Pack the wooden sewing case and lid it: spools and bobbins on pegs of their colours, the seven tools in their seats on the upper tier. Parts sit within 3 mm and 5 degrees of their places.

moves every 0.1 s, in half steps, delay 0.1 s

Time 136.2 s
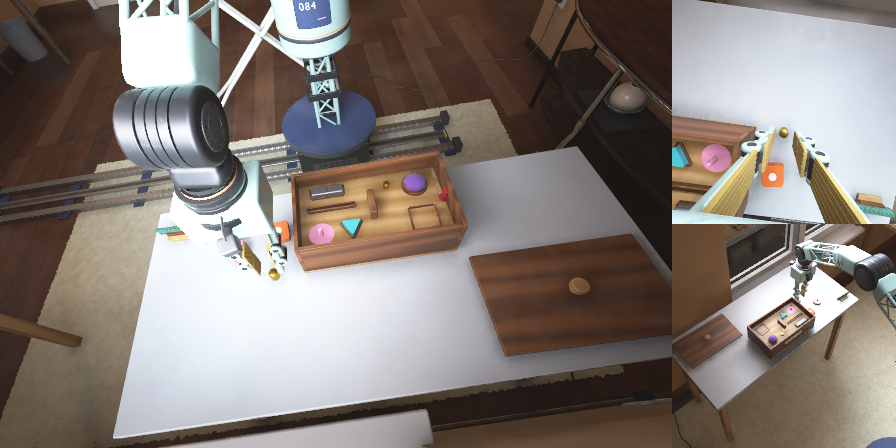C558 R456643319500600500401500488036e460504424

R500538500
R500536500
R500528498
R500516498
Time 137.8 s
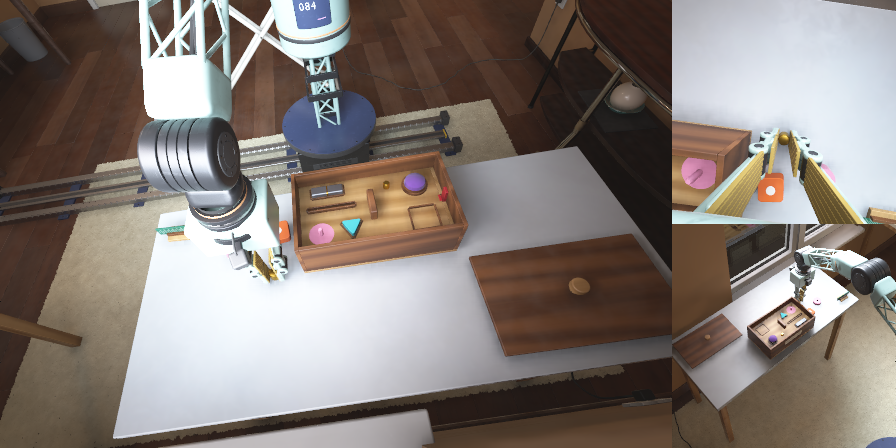C558 R456650319500600500401500488020e460508423

R504422504
R512402509
R525396517
R544400530
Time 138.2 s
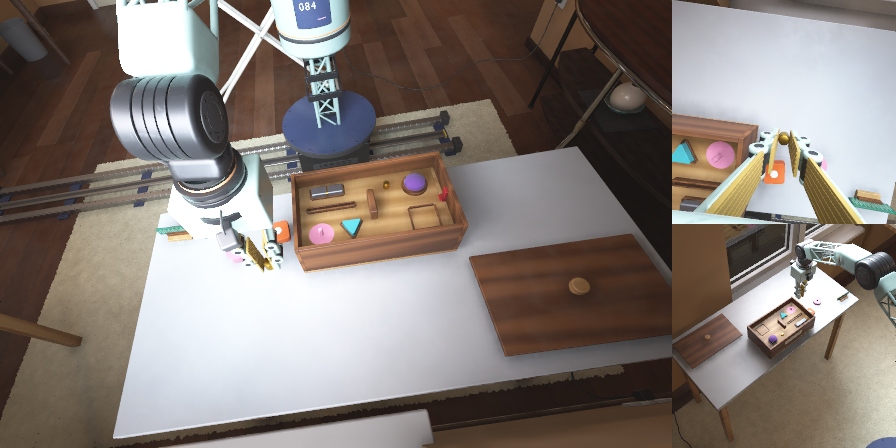C558 R457634321500600499401500488020e462493427

R558410539
R575428550
R583446556
R591464562
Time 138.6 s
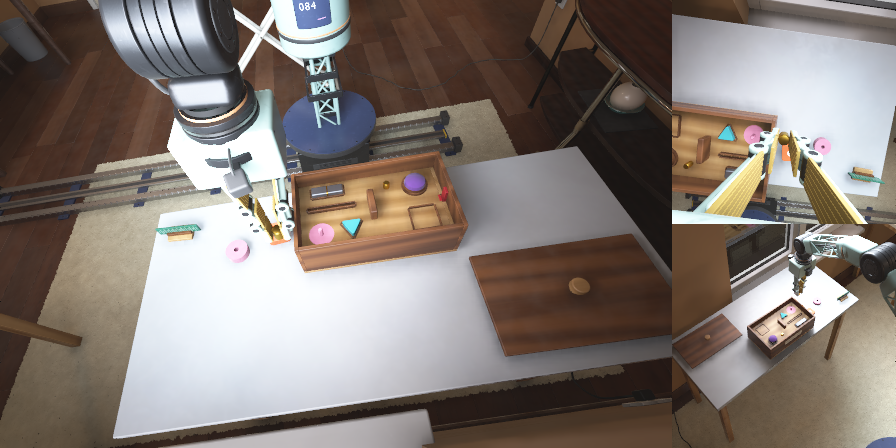C558 R472616331500600498401499489020e470474435

R593476563
R595490567
R595498567
R595510565
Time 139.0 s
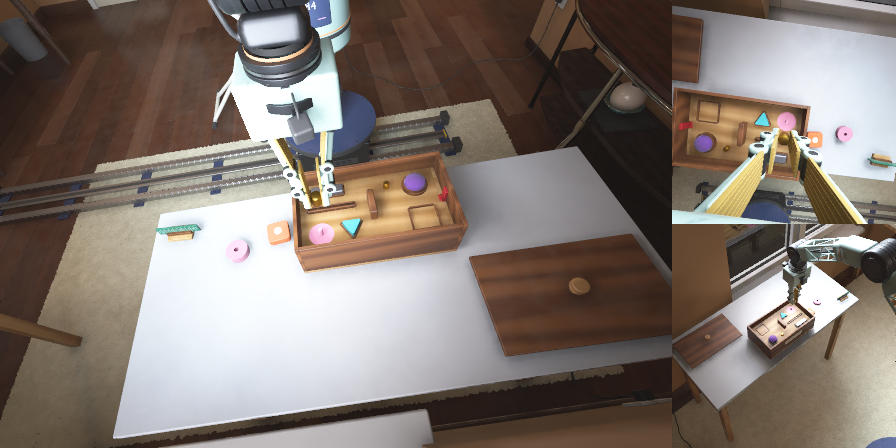C558 R489613342499600499401499488020e481462443

R595518565
R593530563
R587536560
R573544550
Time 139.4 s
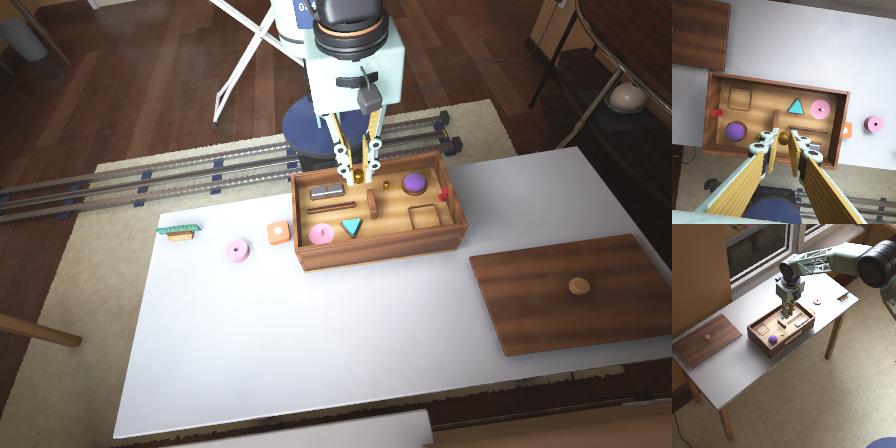C558 R508617356499600499401499488020e493458447

R556548539
R531544520
R512538507
R500524500
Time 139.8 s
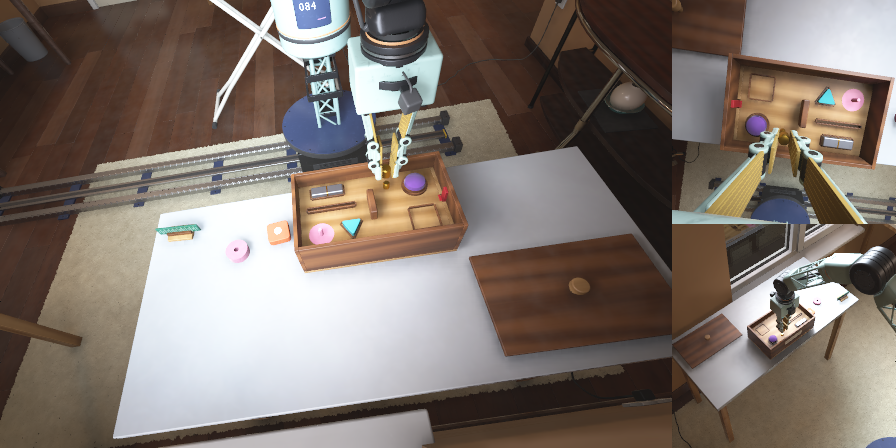C558 R518627362499600500401499488020e499462446

R498514500
hold
hold
hold
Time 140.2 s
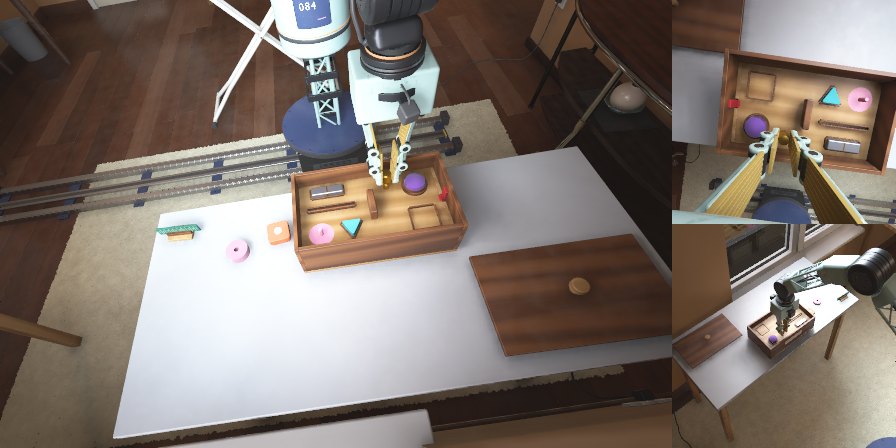C558 R518629362500600500401500488020e498463445

R500504500
R500510500
R500514500
R500512500
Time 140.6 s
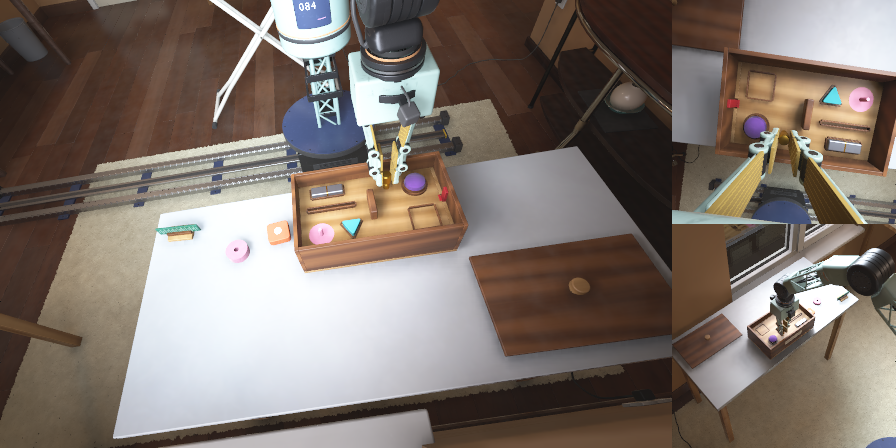C558 R518630362500600500401500488020e498464445

R502512498
R500514498
R500516500
R500514500
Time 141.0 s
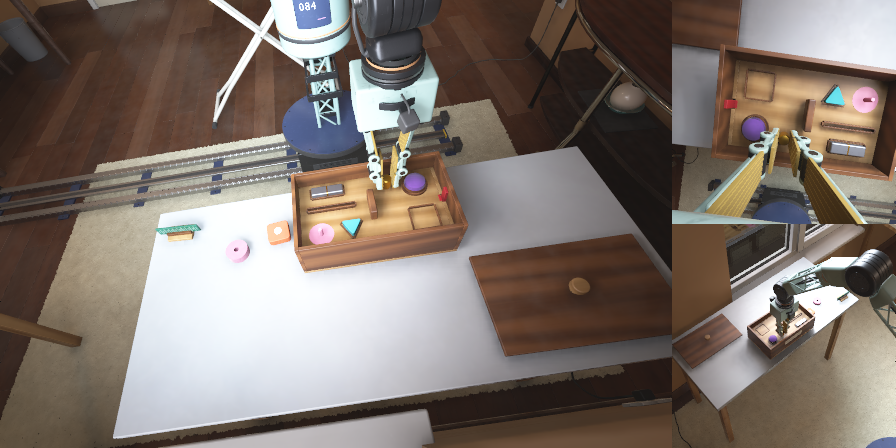C558 R518633362500600500401500488020e499466444

R500510500
R500508500
hold
hold
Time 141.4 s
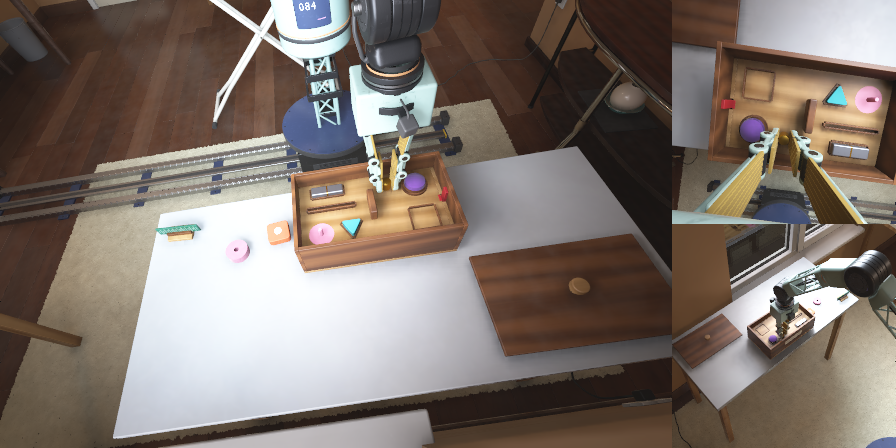C558 R518635362500600500401500488020e499467443

hold
R500500500500500500510
R500500500500500500505
hold
hold
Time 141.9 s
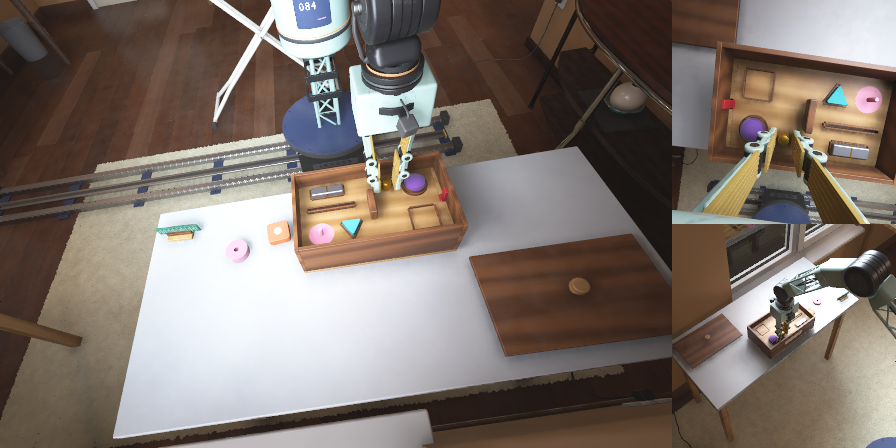C558 R518635362500600500401500488025e499467443

hold
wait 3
R500490500
R500474500
R500450500
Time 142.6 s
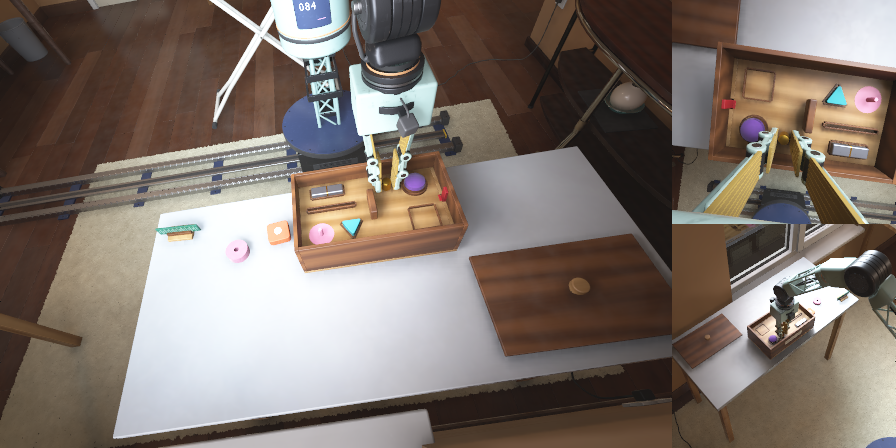C558 R518631362500600500401500488025e499465444

R498436498
R480436493
R457450488502502500503
R429466477502506500500
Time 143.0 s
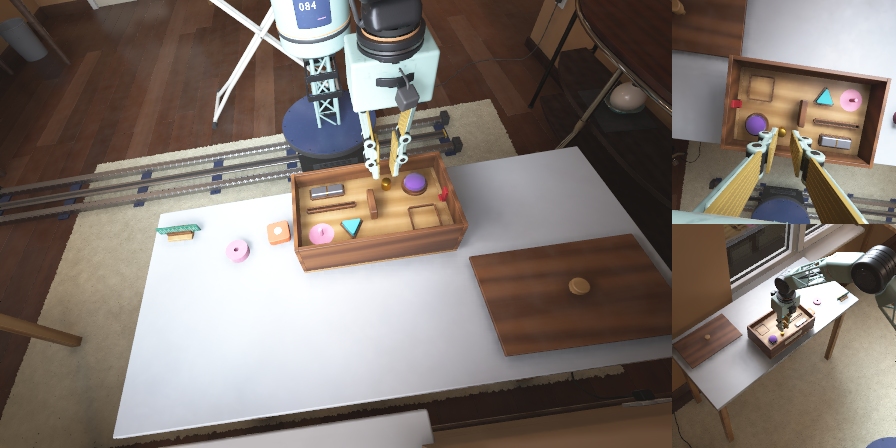C558 R512619360500600500401500489025e495458448

R406478471502508500512
R394488465500508500500
R390496465500510500514
R392502465500510500500
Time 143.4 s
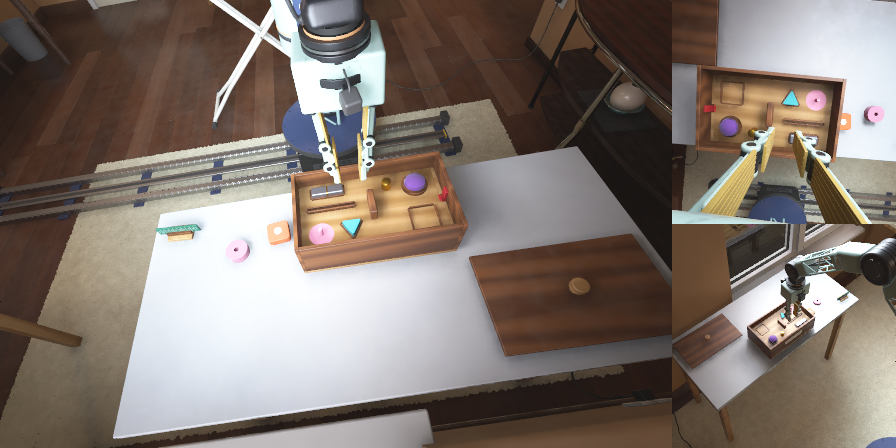C558 R494617354501600500400501495046e482458445

R390510465500510502514
R392514467498512502500
R392514467498512502506
R392518465498512502500
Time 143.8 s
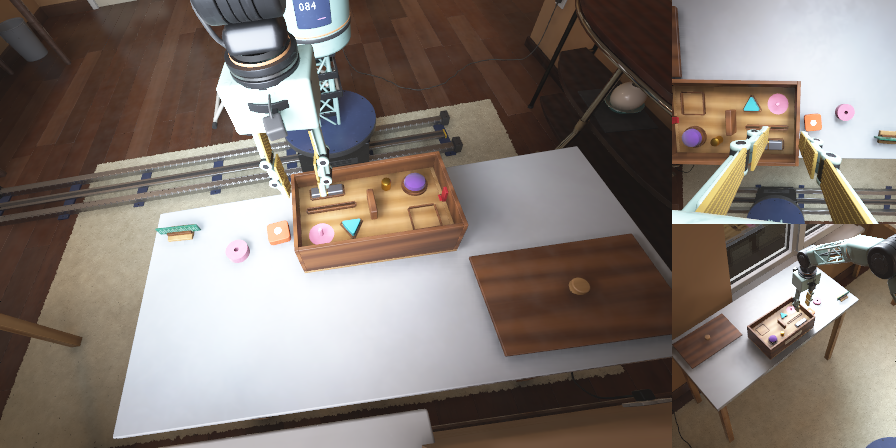C558 R471619348501600501400501503065e469464441

R394524467498512502500
R396530467498510502500
R396534467498508502500
R400544467498508502500
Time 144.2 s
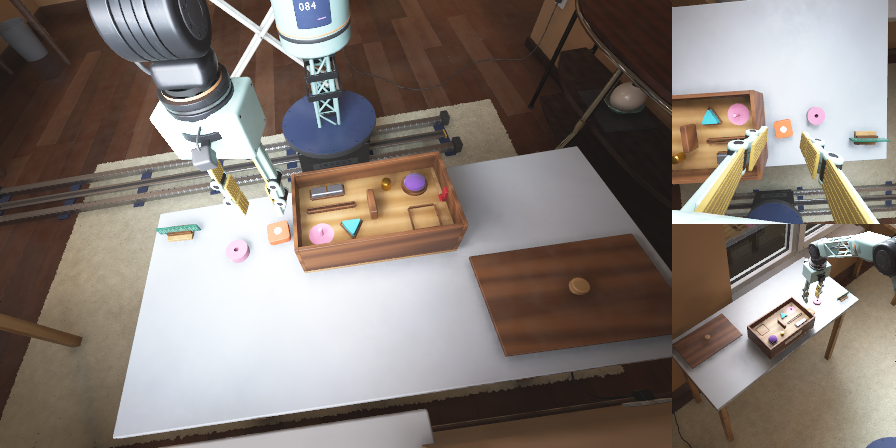C558 R450625341501600501401501510065e456473436

R409552472498508502500
R429558477
R451562484
R478552493496502504500
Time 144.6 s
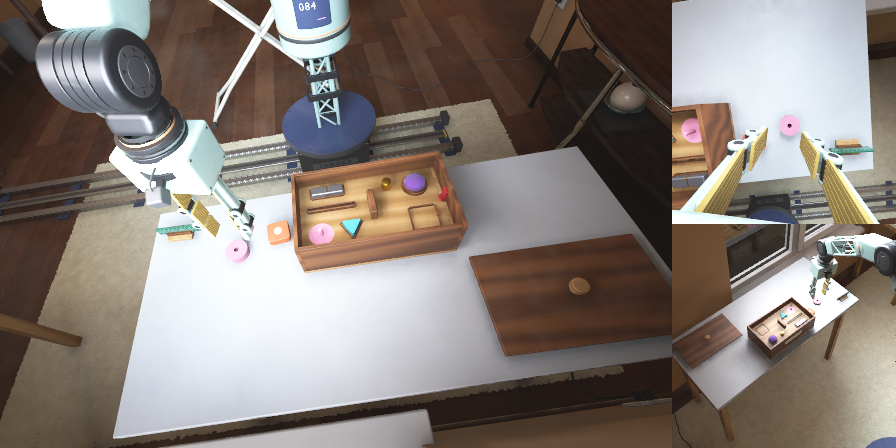C558 R433638336501600501401501514065e446485432

R494538496
R500522500
R502512500
R502506500
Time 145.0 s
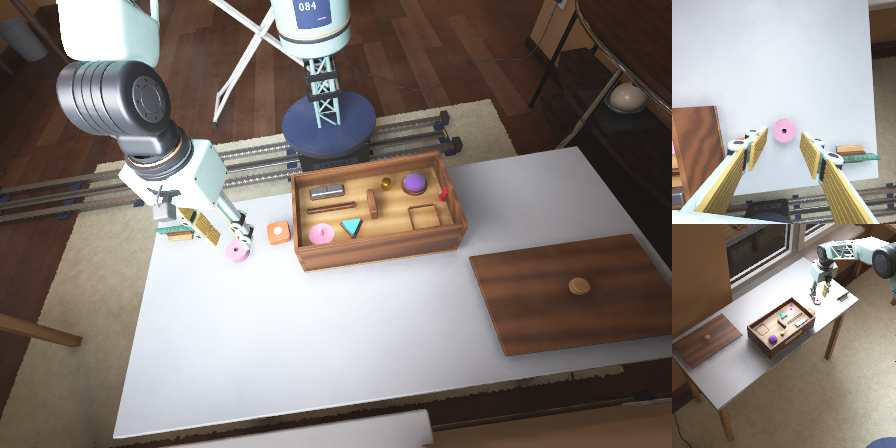C558 R433642336500600500401500515065e446489430

hold
R500500500
hold
R500502500
R500512500
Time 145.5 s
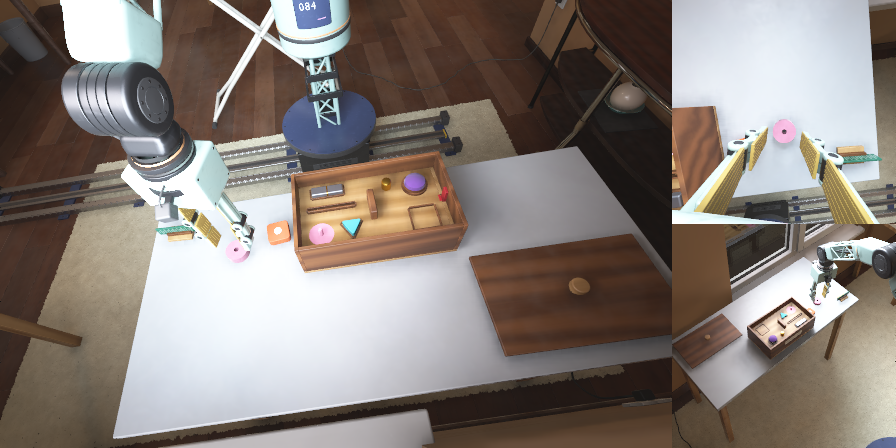C558 R433642336500600500401500515065e446488430

R500524500
R500536500
R500536500
R500528498
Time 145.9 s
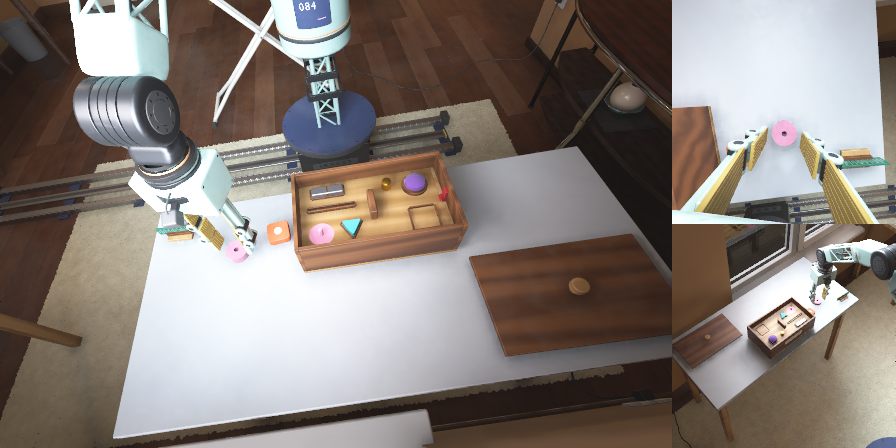C558 R433648336500600500401500515065e446493429

R500514498500500500478
R500506500
hold
hold
